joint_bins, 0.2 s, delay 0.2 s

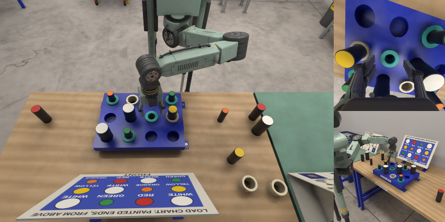R joints -43 111 79 109 -113 -93 -84, 657 -120 116, 0 0 -100, 27 -96 0, 71. Torso joints 618. Base. Camera 1078 -81 770, -54 3 -84, 2 100 3

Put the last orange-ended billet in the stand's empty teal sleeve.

110 127 118 129 125 120 141 152 129 128 128 128
